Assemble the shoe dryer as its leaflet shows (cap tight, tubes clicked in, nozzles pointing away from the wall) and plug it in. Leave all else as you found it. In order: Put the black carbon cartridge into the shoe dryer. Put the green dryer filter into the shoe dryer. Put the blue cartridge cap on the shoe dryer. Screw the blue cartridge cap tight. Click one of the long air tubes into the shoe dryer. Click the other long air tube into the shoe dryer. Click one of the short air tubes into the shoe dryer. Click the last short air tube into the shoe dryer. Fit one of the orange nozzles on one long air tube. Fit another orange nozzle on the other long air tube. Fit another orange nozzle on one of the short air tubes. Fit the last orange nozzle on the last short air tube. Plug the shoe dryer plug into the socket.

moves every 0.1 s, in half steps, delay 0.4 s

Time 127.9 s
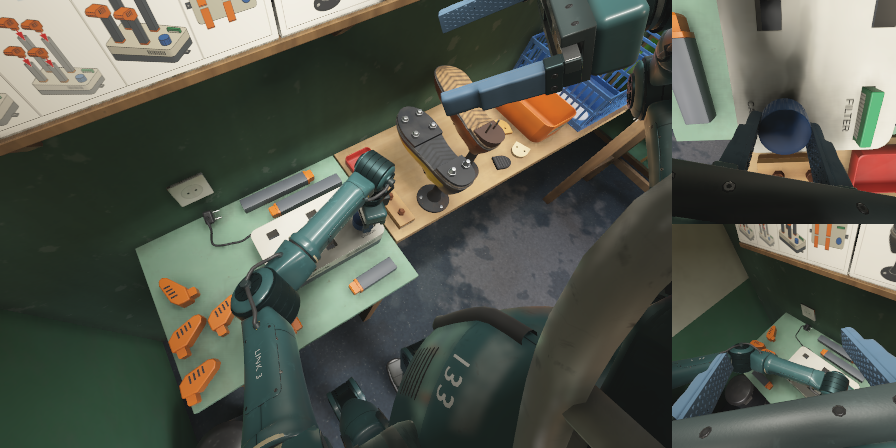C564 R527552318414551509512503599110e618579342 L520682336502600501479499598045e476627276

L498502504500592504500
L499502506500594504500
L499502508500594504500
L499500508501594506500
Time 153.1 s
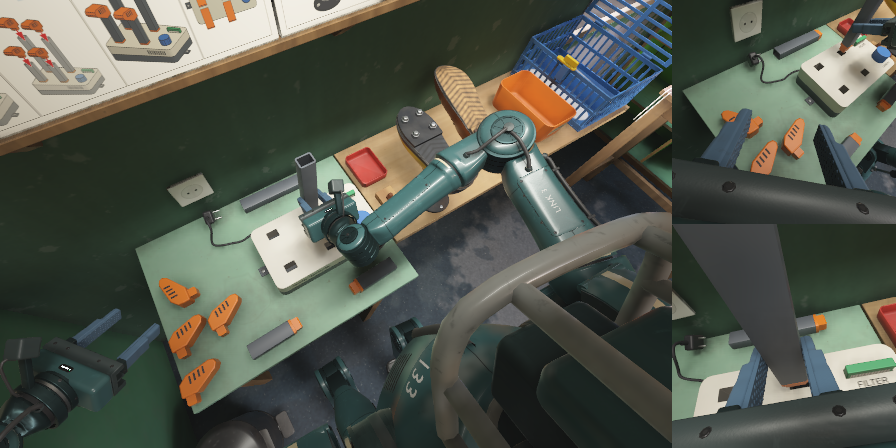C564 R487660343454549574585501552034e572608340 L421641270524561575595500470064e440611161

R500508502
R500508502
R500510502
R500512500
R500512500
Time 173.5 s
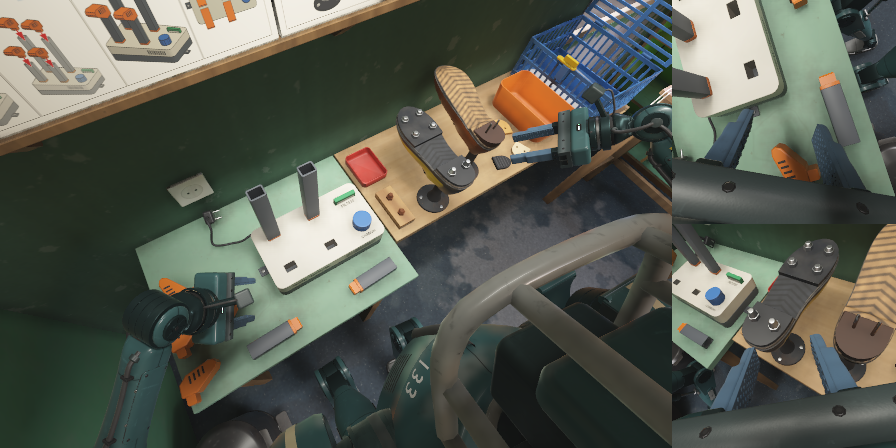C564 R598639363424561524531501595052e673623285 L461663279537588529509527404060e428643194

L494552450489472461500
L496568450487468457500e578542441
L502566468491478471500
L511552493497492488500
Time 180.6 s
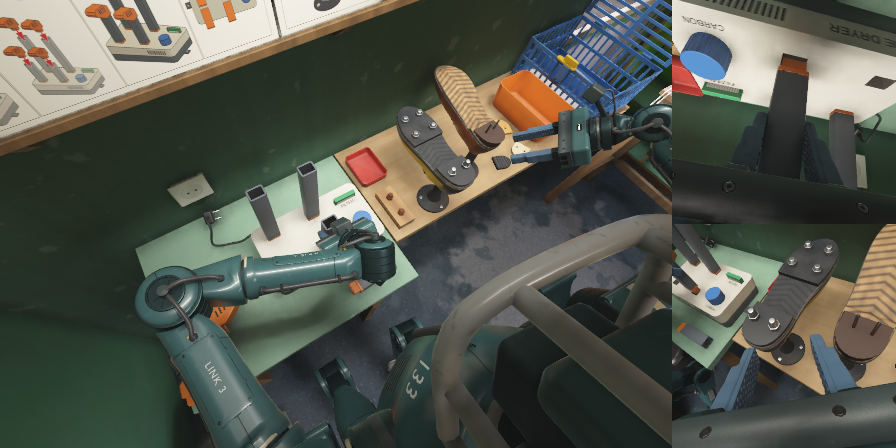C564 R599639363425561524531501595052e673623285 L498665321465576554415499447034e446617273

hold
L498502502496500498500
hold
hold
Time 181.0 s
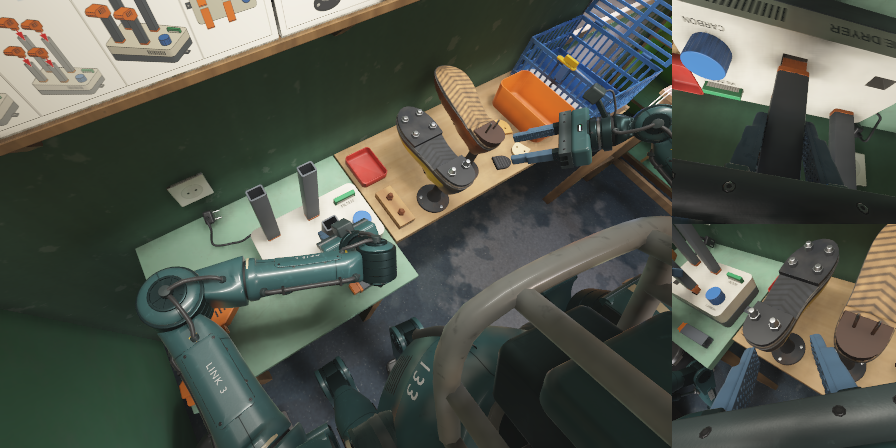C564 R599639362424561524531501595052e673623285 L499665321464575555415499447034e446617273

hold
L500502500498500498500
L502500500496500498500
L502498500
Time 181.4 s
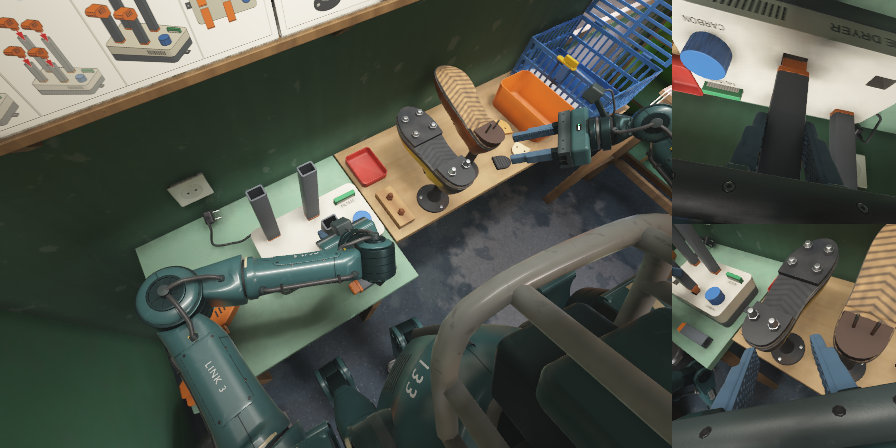C564 R598639363425561524531501595052e673623285 L498665321465576554415499447034e446617273

L500498500498502498500
L498498502498502498500
L498504502
L500508502
L500510500
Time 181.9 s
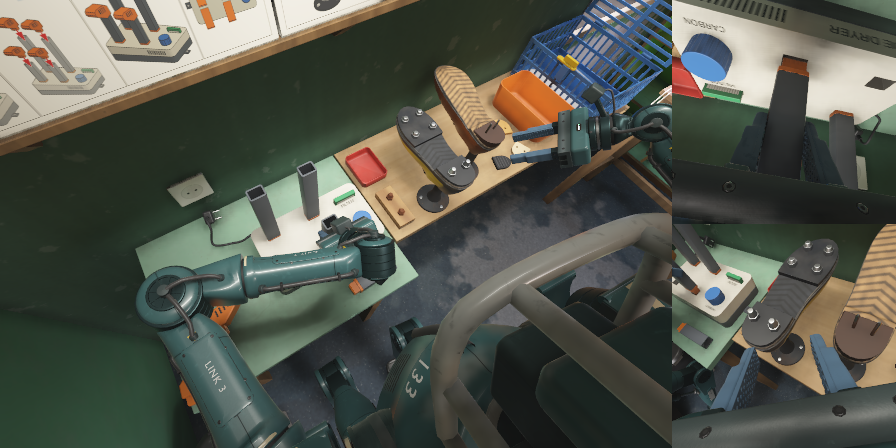C564 R598639363425561524531501595052e673623285 L499665321465577553415498447034e446617273

L498512500
L498512500
L498512500
L498512500
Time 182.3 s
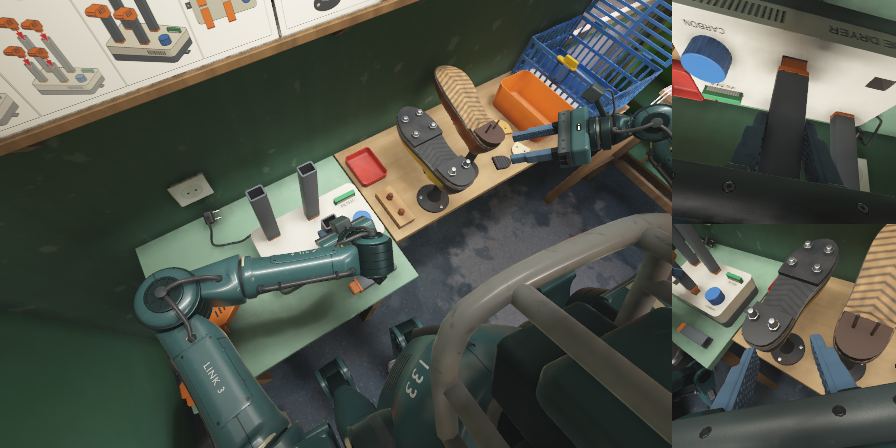C564 R598639363425561524531501595052e673623285 L499666321467578552415498448034e446618273

L498512502
L498510502
L498512500
L498516500
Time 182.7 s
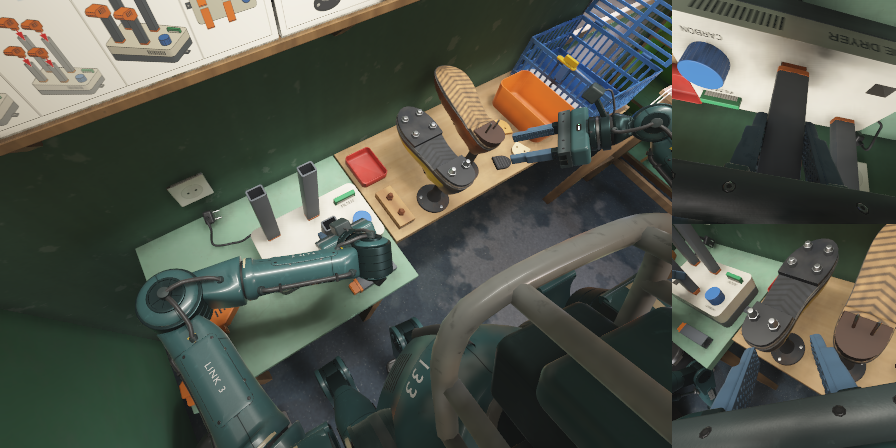C564 R598639363425561524531501595052e673623285 L498669321467578552415499448034e446619272

L498500502
hold
hold
hold
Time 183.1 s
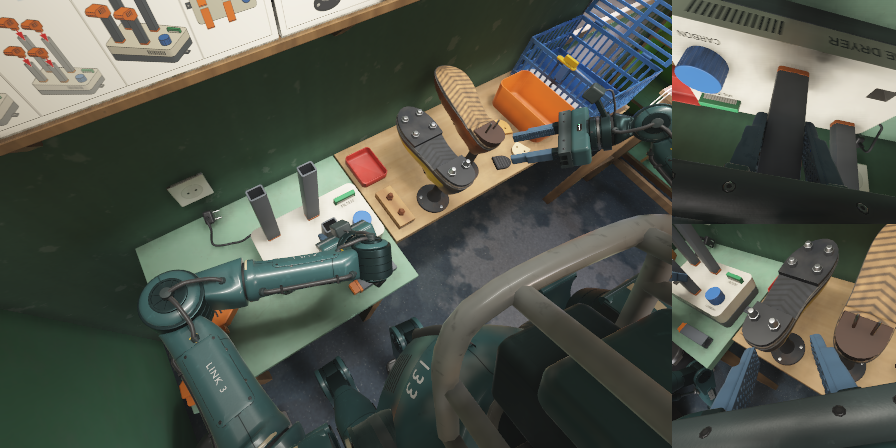C564 R599639363425561524531501595052e673623285 L499670321466578553415499448034e446620272

hold
hold
L498502500
L498508500
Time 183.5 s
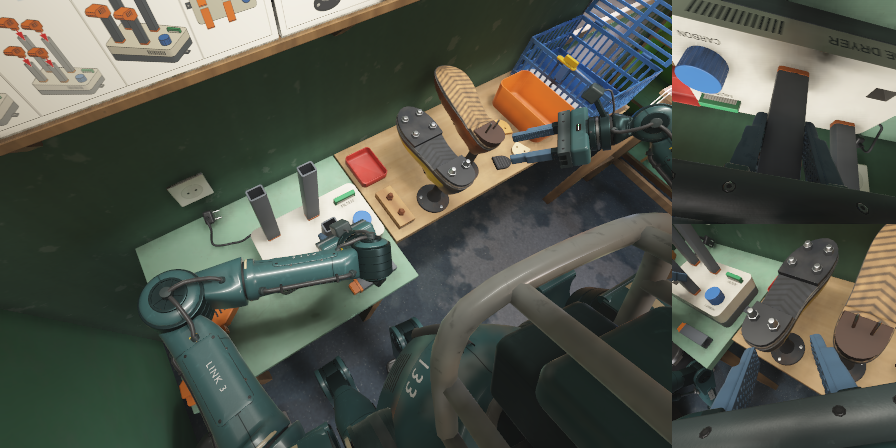C564 R598639363425561524531501595052e673623285 L499670321467579552415499448034e446620272

L498512500
L498516502
L496522502
L496526502
L496530502
L498502502500500500500
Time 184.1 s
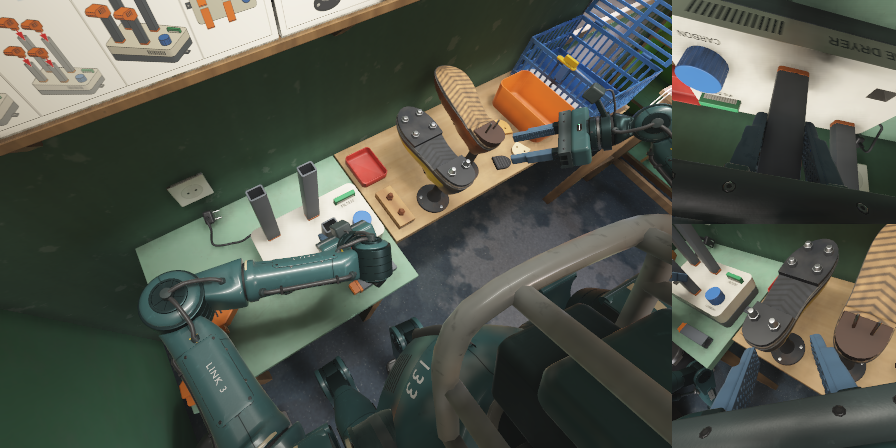C564 R599639363425561524531501595052e673623285 L499670321466578553415499448034e446620272

L498502502498500500500
hold
hold
hold
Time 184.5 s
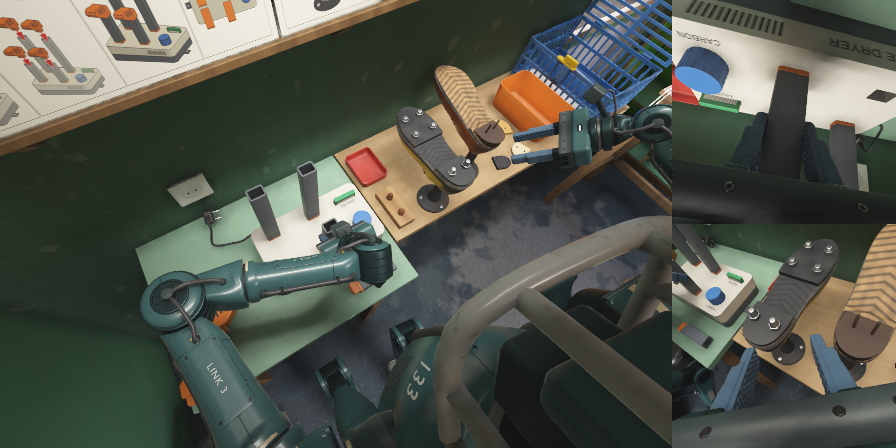C564 R599639362424561524531501595052e673623285 L499670321466578553415499448034e446620272

hold
hold
L496500502
L496496502
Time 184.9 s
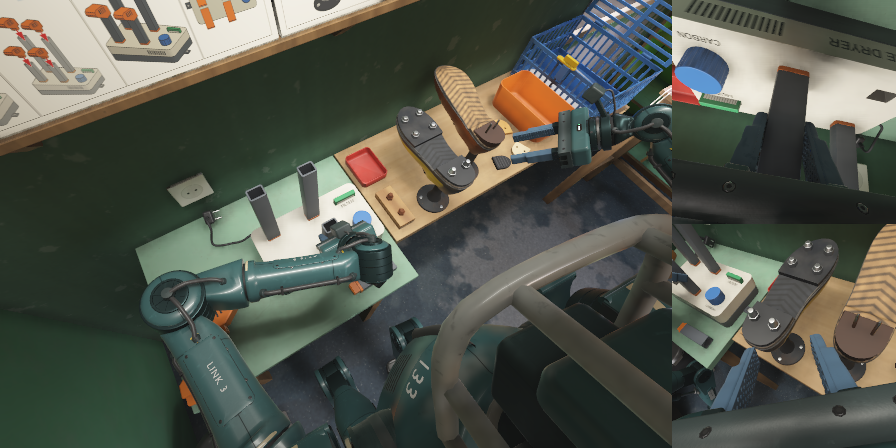C564 R599639363425561524531501595052e673623285 L499670321466578553415499448034e446621273

L500500500500500500500
L498500502498500500500
hold
hold
hold
hold
L500500500500500500500
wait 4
L500500500500500500518
hold
hold
hold
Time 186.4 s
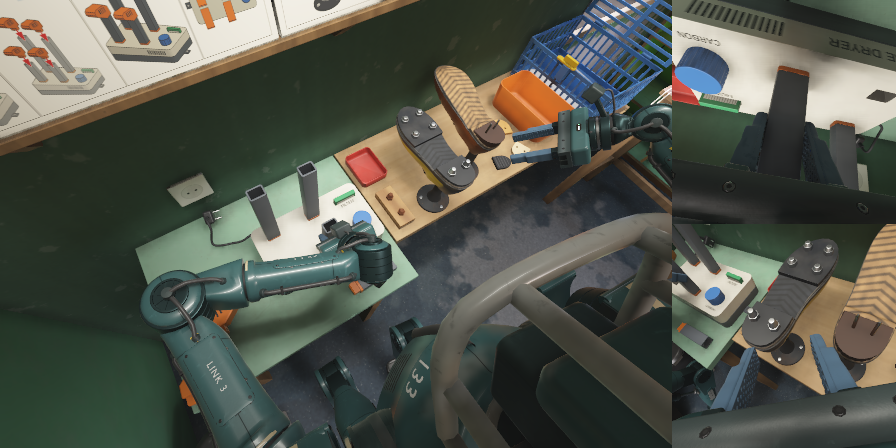C564 R598639363425561524531501595052e673623285 L499670321466578553415499448034e446621272

hold
hold
R493494495500498498508 L502492498498500500500
R478484482499492492500 L507472489
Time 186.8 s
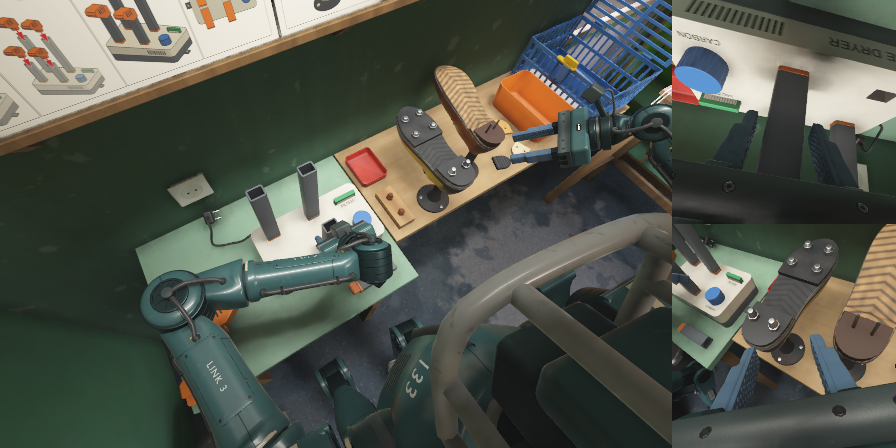C564 R598639363425561524531501595052e673623285 L499670321466578553415499447052e446621272

R456472467500486486500 L508450485500500498500
R436464449500480482500 L506432485503500494500
R422468438501474478500 L498418496509498487500
R413486429501470476500 L485408514517496476500e466436464
R409506428501468478500 L471402529523494469500e449442445
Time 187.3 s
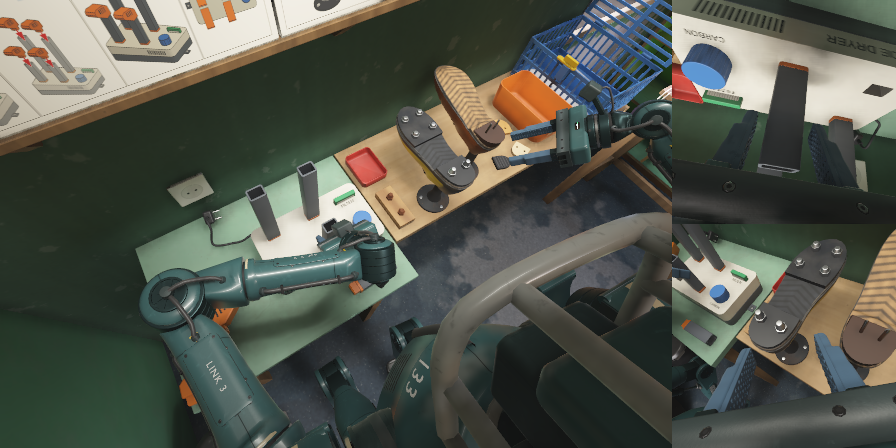C564 R593636359427565519525500597060e673621288 L500664319467578553415499448052e446618273

R409522428502468480500 L460398539528494465500e446478436
R411538430502468482500 L448404540530494464500e446512432
R414548431500466486500 L434408538533496468500e449518425
R418558433499466490500 L421416531535496476500e450518417
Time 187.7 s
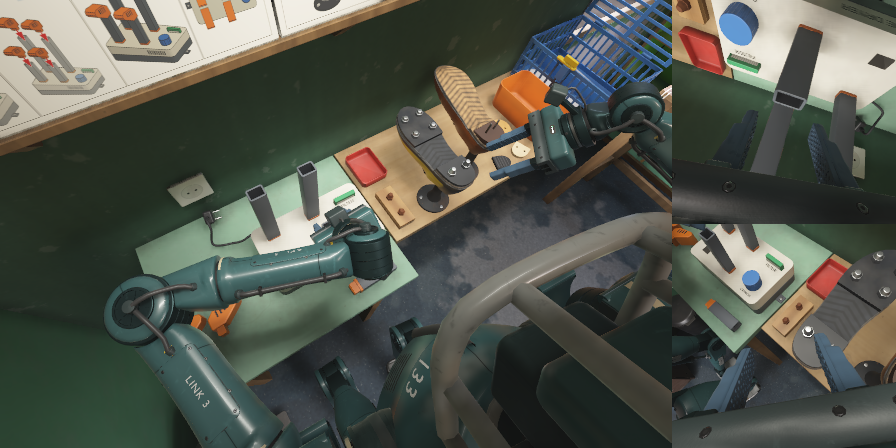C564 R577632346436576507507496600060e670616298 L498647321476577559417515446052e442610269

R420564437499468492500 L408424523536496484500e453518409
R425572440499470494500 L399436512535498490500e458520400
R431580446500472496500 L393442500536500496500
R436586451500474498500e422504557 L394448488535502504500
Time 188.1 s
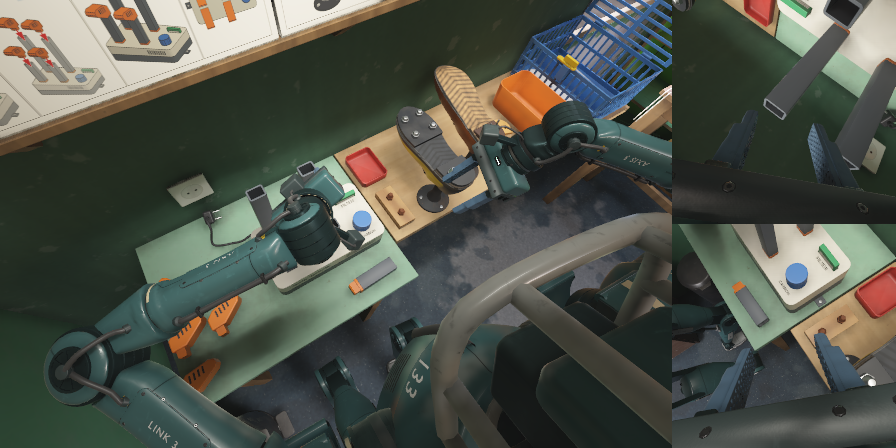C564 R556643329447585491478496597060e657608318 L483624330491563578428550452052e428610249

R443590456498476500500e421514549 L394456474531506510500
R449590462498480500500e428526542 L397462460528508517500
R458584467498484500500e431534532 L401470445523510524500
R469570475498490500500e448530522 L414480437517514526500
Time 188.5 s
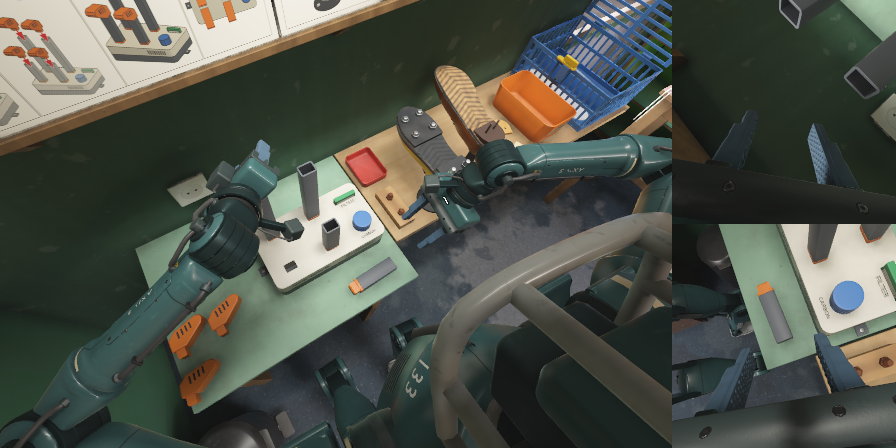C564 R540660317454587480457498590060e640607332 L460611331493540591430563467052e420614226

R481550490500496502500e469524512 L430494438511516527500
R490534497 L443500438505516530500
R496522498 L452510437499518528500
L460520436495518529500
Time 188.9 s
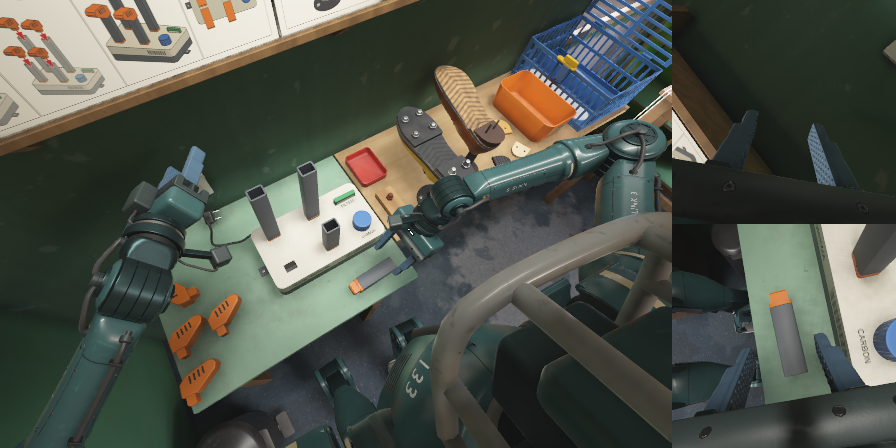C564 R530678310458587473446500584060e625613340 L439605320497524597419556484052e421615199

R500502500 L469526437493518529500
L472540433487522530500
L475562420480528533500e530500448
L478580414474530533500e529508454
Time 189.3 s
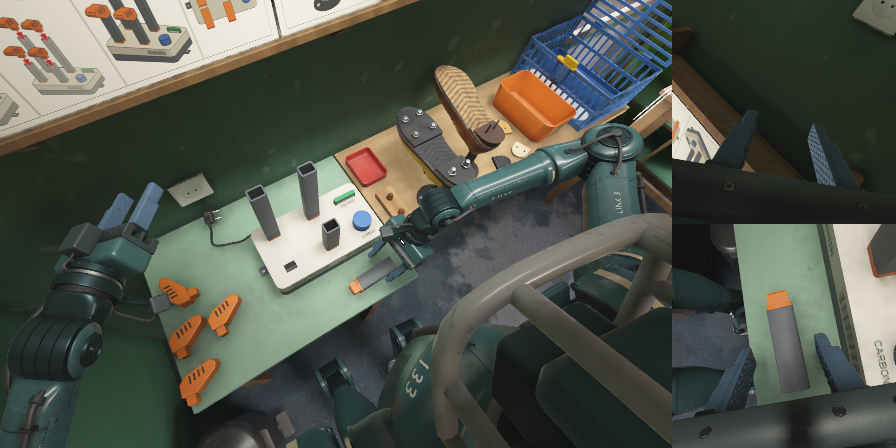C564 R529683309457586473446499584060e622616341 L429607306506523597407538496052e427612180

L484590415471530529500
L489592423469528528500
L490588431469524526500
L492572445474520519500
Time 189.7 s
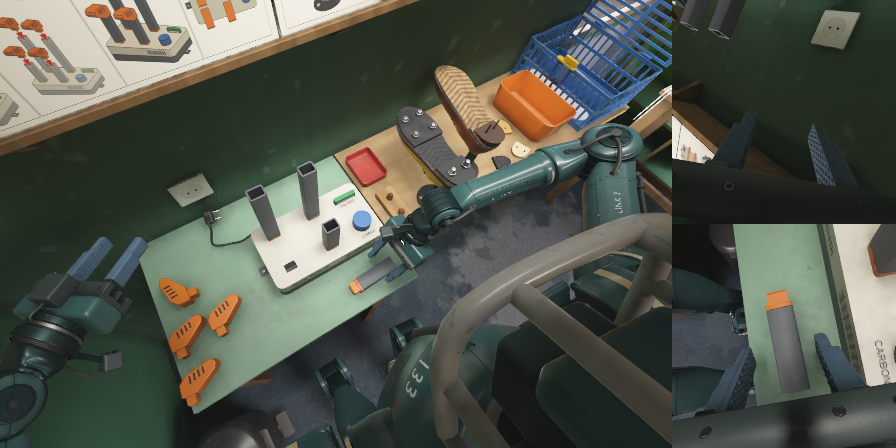C564 R529683309457586474446499584060e623616341 L424619288518538591402516512052e434612168

L493550460483514512500
L495530476489508507500
hold
L500502500
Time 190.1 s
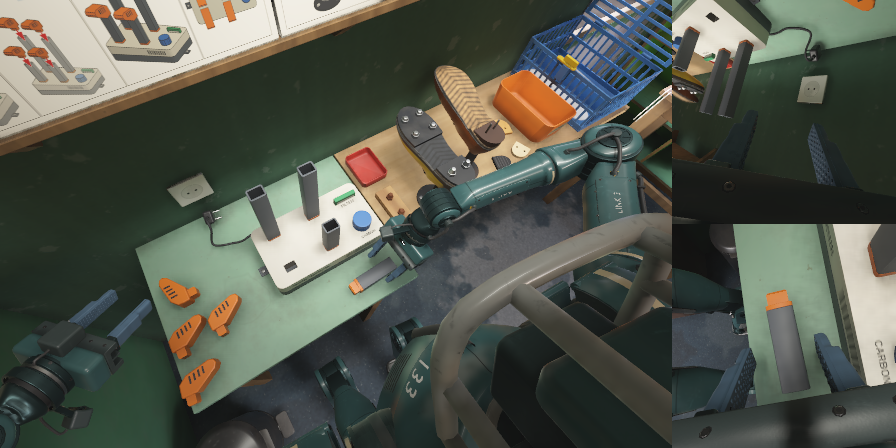C564 R529683309457586474446499584060e623616341 L421637273525559577404504529052e438612164

hold
hold
R496520496
R491538495
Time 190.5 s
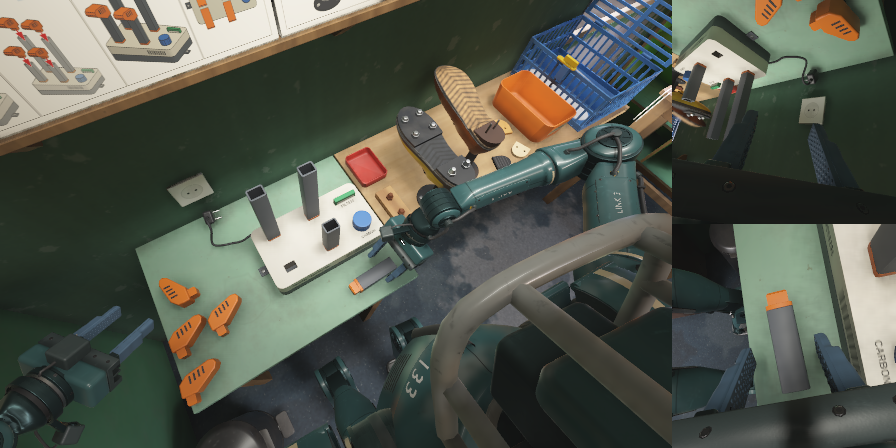C564 R529683309457586474446499584060e623616341 L421640270526563573405502532052e439611163

R489546495 L500500500
R489546493
R491538493
R494526497
R498514498
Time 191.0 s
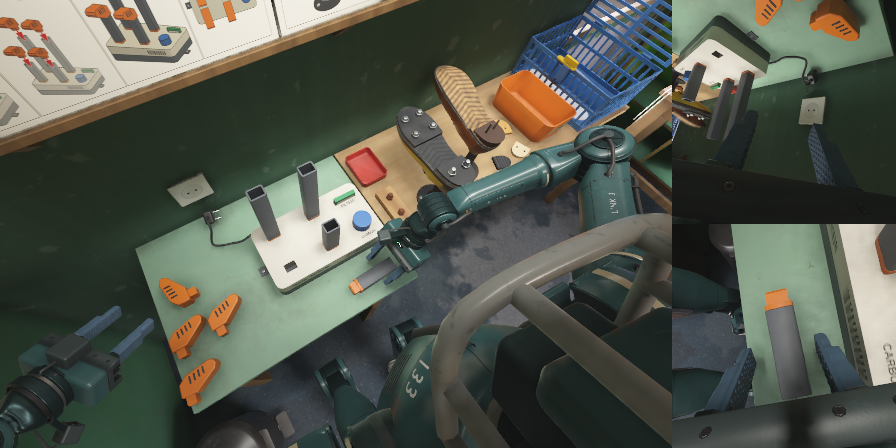C564 R527689308457586474446499584060e620620341 L421640270526563573405502532052e438611163

hold
R500500500
R500500500500500500460
hold
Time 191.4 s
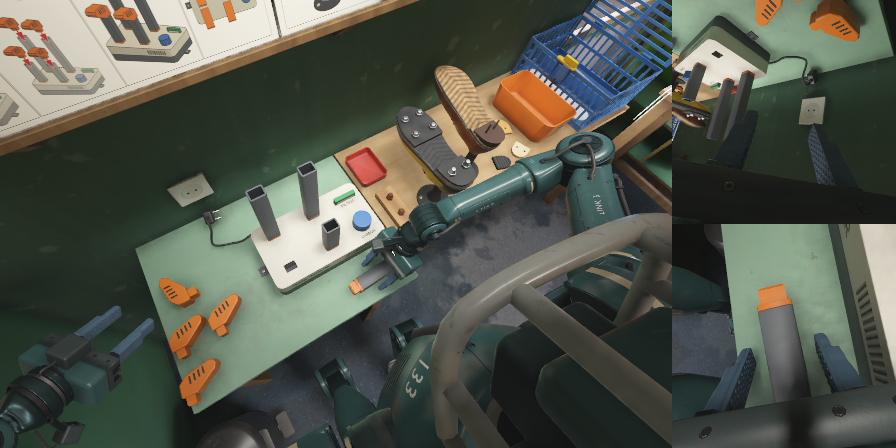C564 R526696307457586474445499584060e617623342 L421640270526563573405502532052e438611163

hold
hold
hold
hold
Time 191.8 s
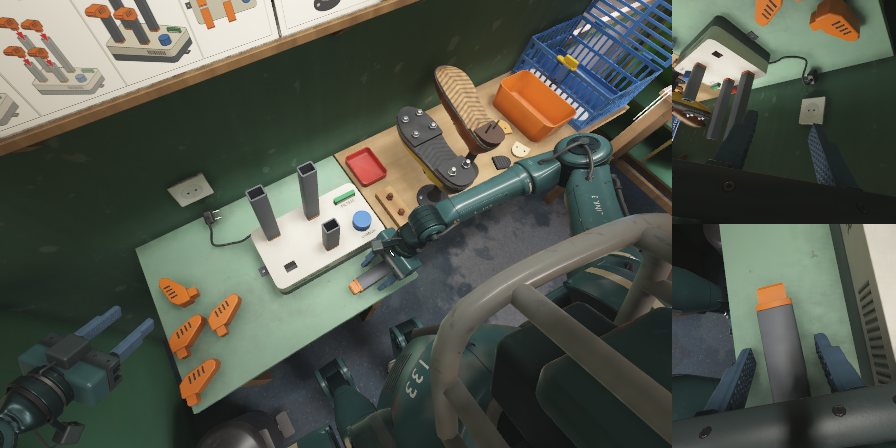C564 R526696307457586474446499584057e617623342 L421640270526563573405502532052e438611163

hold
hold
R500474500
R498448500e502466502
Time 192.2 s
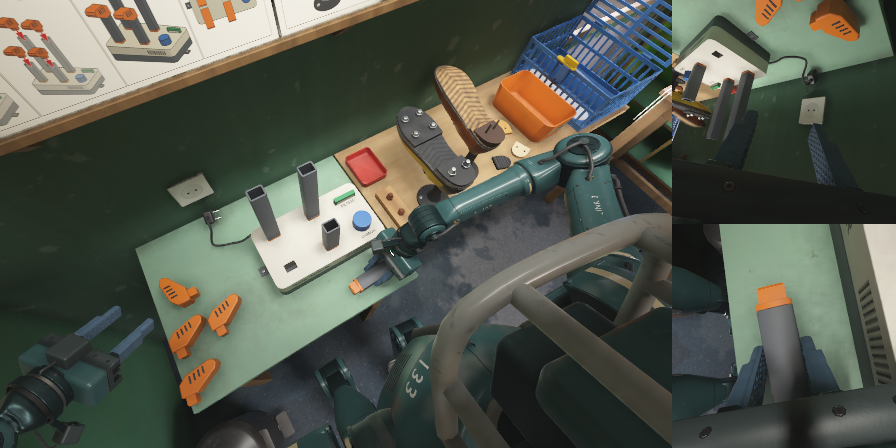C564 R526696307457586474446499584034e617623342 L421640270526563573405502532052e438611163

R491430495496502500500
R482420486486506502500
R465414472472516505500
R445412458459524511500
R430414450449530514500
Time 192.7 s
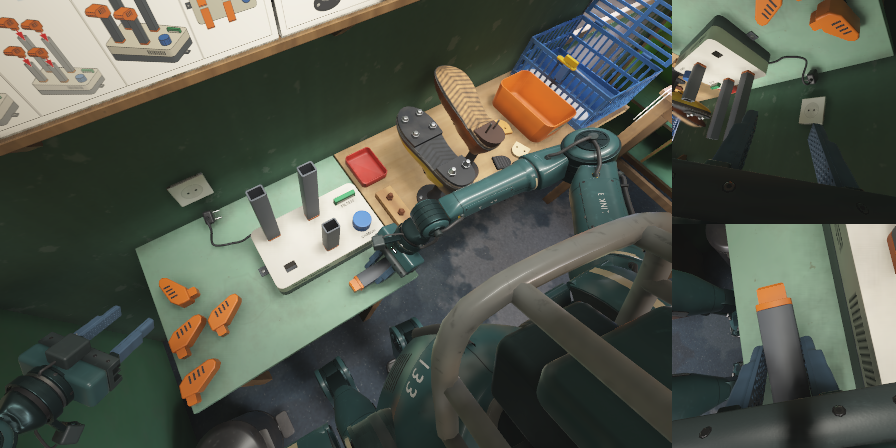C564 R525689307457586474446499584034e617620342 L421640270526563573405502532052e438611163

R421416447441532515500e468510506
R422416451439534513500e468516506
R423416459439536511500e466520504
R426418466437536509500e466516504
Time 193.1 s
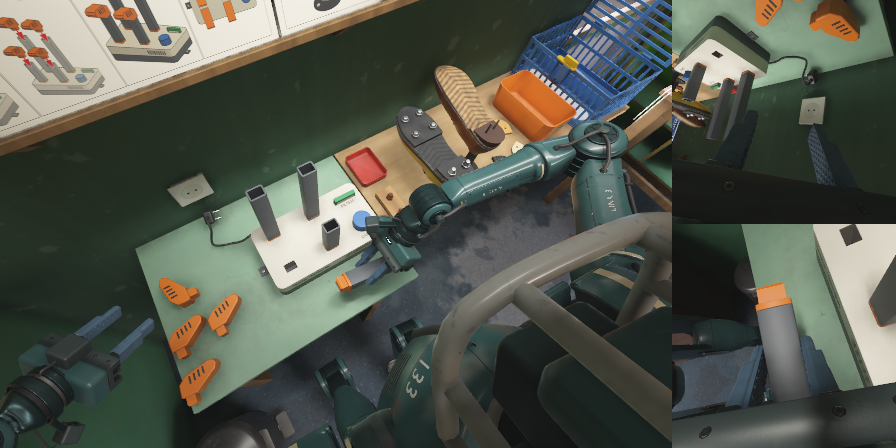C564 R514667298446573458460521589034e615617343 L421640270526563573405502532052e438611163

R429420474435536510500e462506502
R430422484434536508500e462492504
R433424492434534506500e452464504
R436430499432532504500e448440500 Le500502498
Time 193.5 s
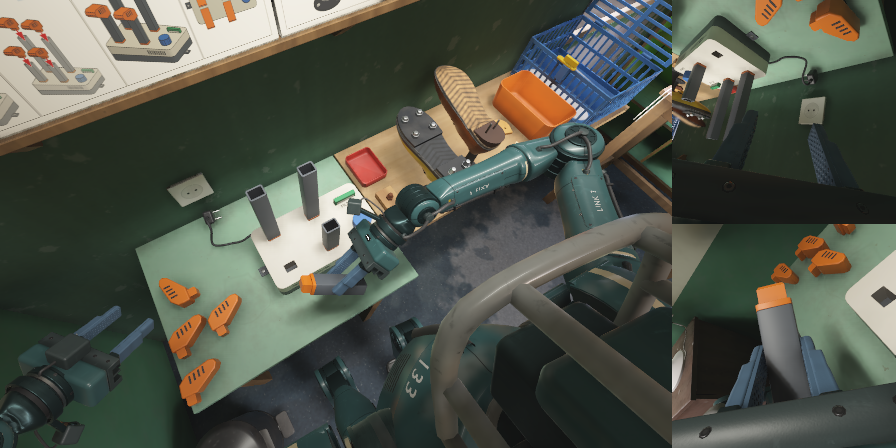C564 R497649289428544447479559578034e607619344 L421640270526563573405502532052e438611163

R440436507432534502500e445436496
R446444516432534500500e449456494
R446454524432536500500e451478494
R451462528432534500500e453498493
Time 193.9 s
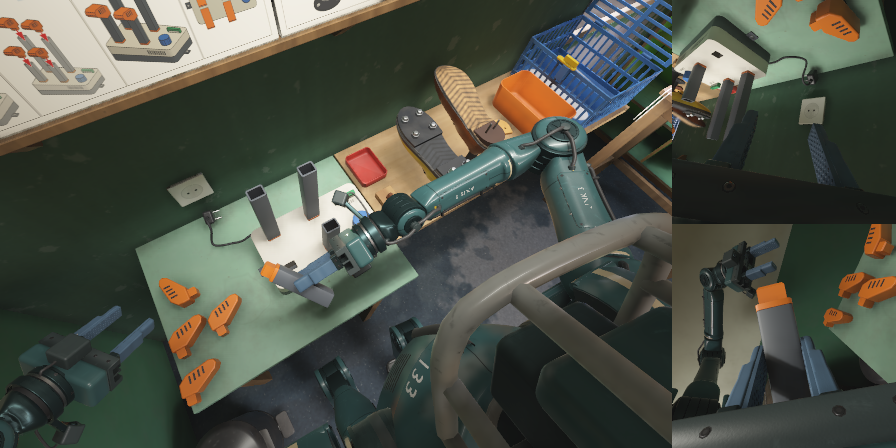C564 R484634286415518451491587548034e600616344 L421640270526563573405502532052e438611163

R456470533431534498500
R460478537431536498500
R464488538434536500500
R470498540434536500500e456532489
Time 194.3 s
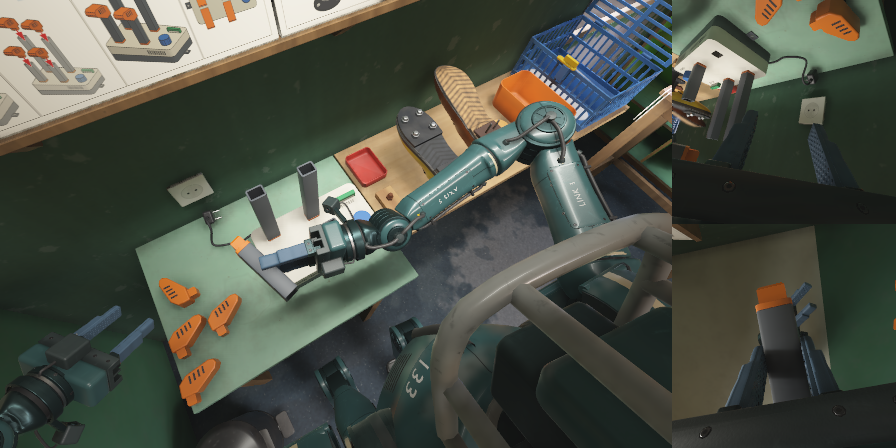C564 R470622291403494475496600492034e585607343 L421640270526563573405502532052e438612163

R478508539436536499500
R486518536437538499500
R490528535437540497500e458552481
R498536532439540497500e457548477
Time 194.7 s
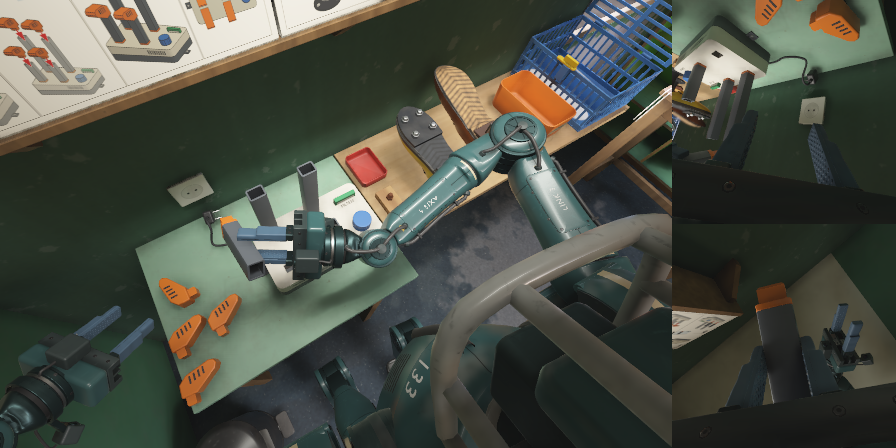C564 R463619298401489502490586451034e578611342 L421640270526563573405502532052e438612163

R505544528443542496500e459550475
R513550523447544496500e458556469
R520554516449546498500e458552465
R529562509453548495500
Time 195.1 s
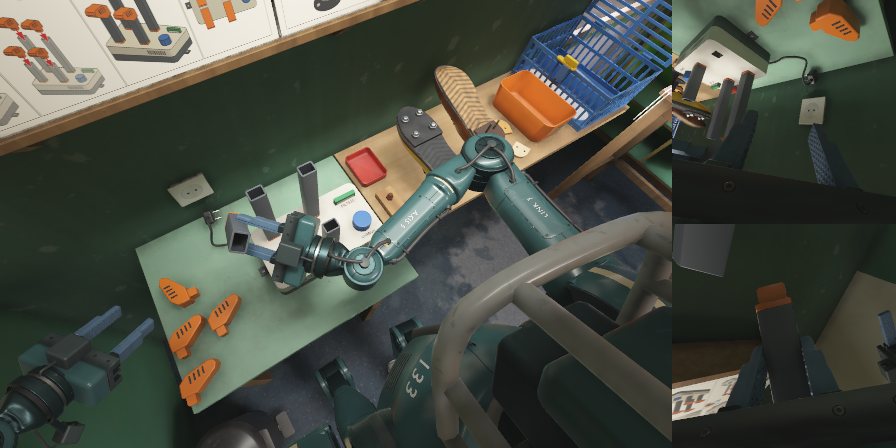C564 R460623306406499534471554421034e569621338 L421640270526563573405502532052e438611163

R539568504457548493500
R544572499459550493500
R545578493463550494500
R537578492471540493500e485548461
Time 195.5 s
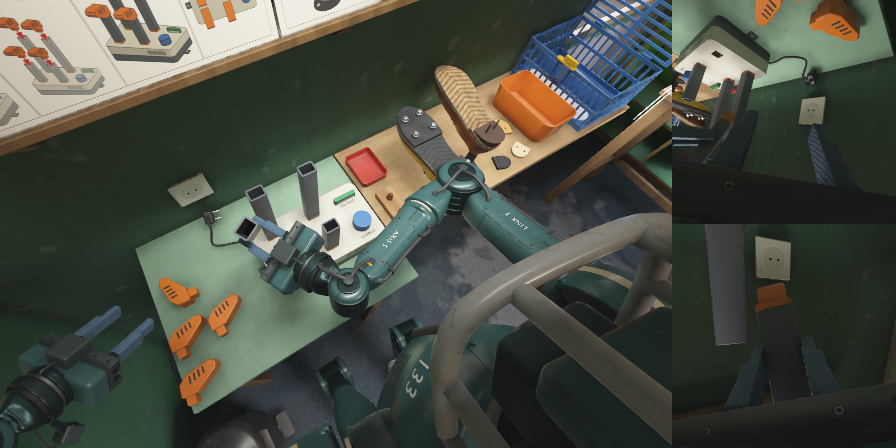C564 R465637311425523562441519421034e558635330 L421640270526563573405502532052e438612163

R528572495479528494500
R516560498490514497500
R504546500
R500526502500500500500
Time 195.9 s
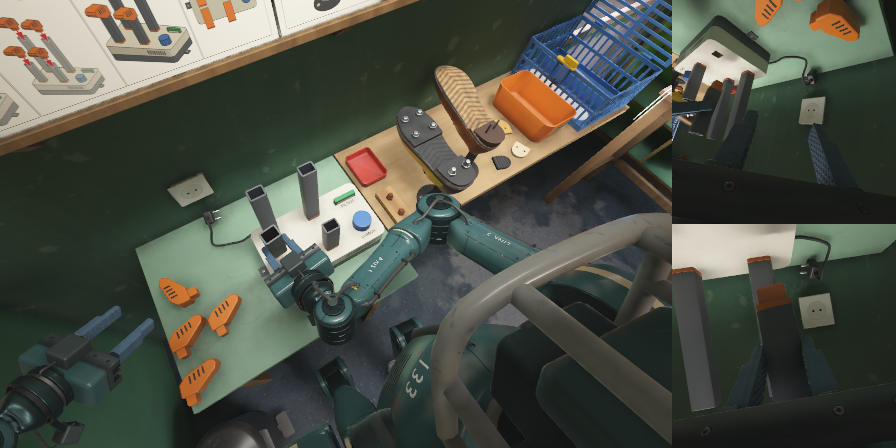C564 R474654310450545574418503443034e553648320 L421640270526563573405502532052e438612163

hold
hold
hold
R500500500
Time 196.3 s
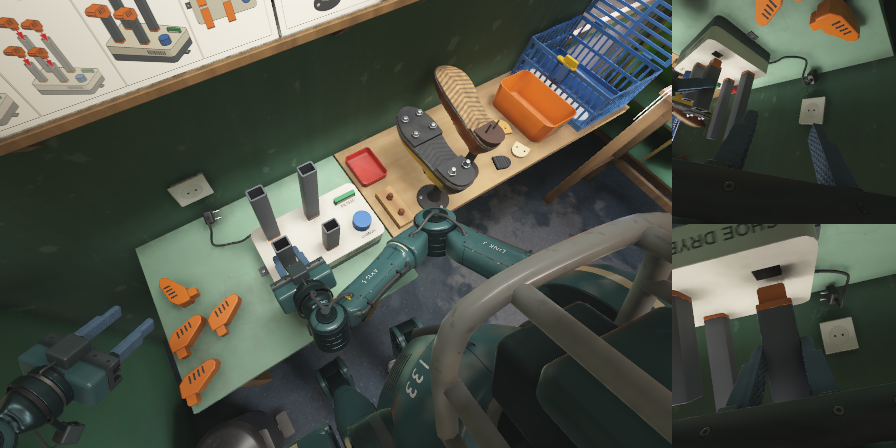C564 R476664310456549575414501449034e555653318 L421640270526563573405502532052e438612163

R500506502498500502500
R502510504496502502500
R502510502
R500510500
R500512500
R500512500
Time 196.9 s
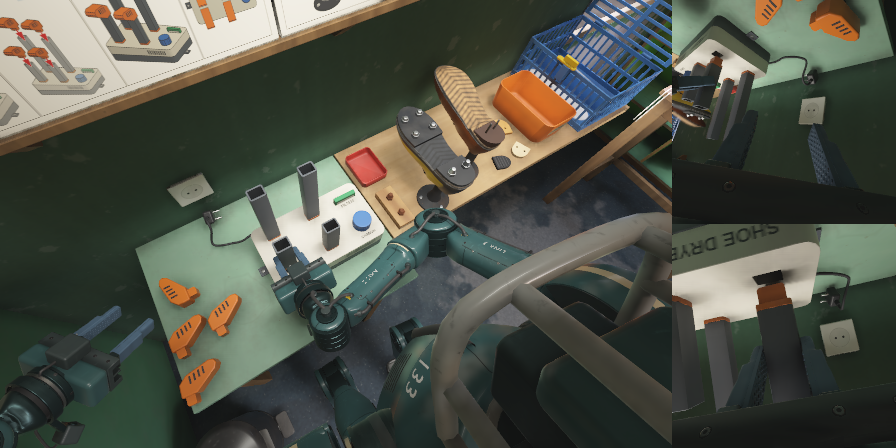C564 R476665310455549575414501449034e555653318 L421640270526563573405502532052e438612163

R500514500
R498518500
R498522500
R498528502
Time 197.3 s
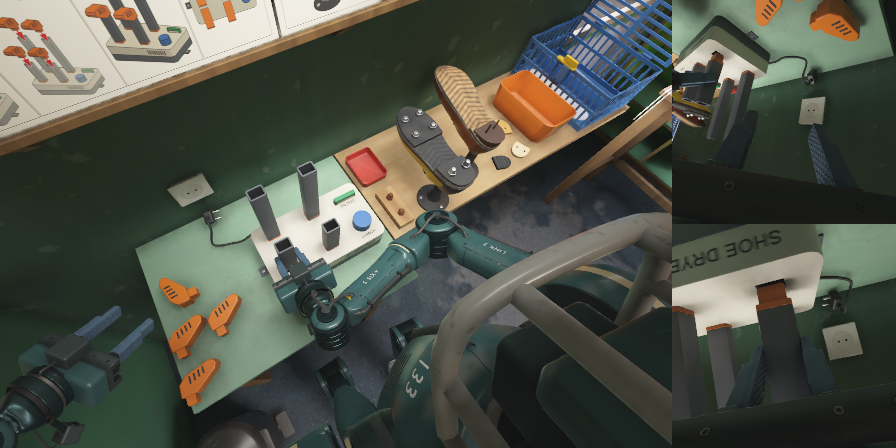C564 R476667310456549575414500449034e556655317 L421640270526563573405502532052e438612163

R498532502
R498502502498500498500
R498502504494500497500
hold
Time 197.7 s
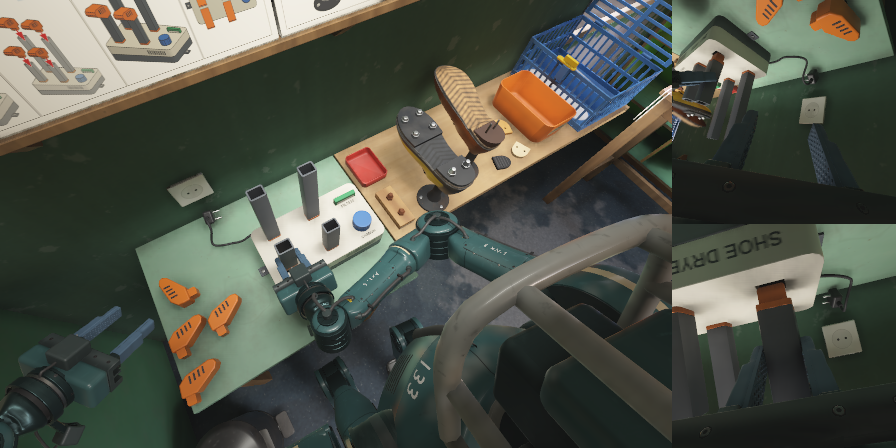C564 R476667310456547576414500450034e556655317 L421640270526563573405502532052e438611163

hold
hold
hold
hold
